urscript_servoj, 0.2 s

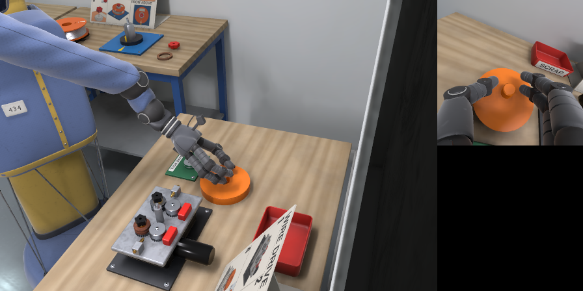R joints 129 -7 -121 110 -40 -29 -111, 753 336 66, 70 41 -58, 63 -74 24, 43, tips 0 -35 177, 15 30 178, -15 31 178. Torso joints 479. Base. Camera 1440 -158 809, -65 45 -61, 61 79 -6
servoj([2.2541, -0.1282, -2.1162, 1.9147, -0.7050, -0.5088, -1.9361])
rq_move(183)
set_thumb([0.000, -0.035, 0.177])
set_index([0.015, 0.030, 0.178])
set_middle([-0.015, 0.031, 0.178])
set_torso([0.479])
set_base([0.000, 0.000, 0.0000])

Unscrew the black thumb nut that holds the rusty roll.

servoj([2.3015, -0.1132, -2.0726, 1.9077, -0.8001, -0.4213, -1.7889])
rq_move(188)
set_thumb([0.000, -0.033, 0.177])
set_middle([-0.015, 0.030, 0.178])
set_torso([0.481])
set_base([0.000, 0.000, -0.0002])
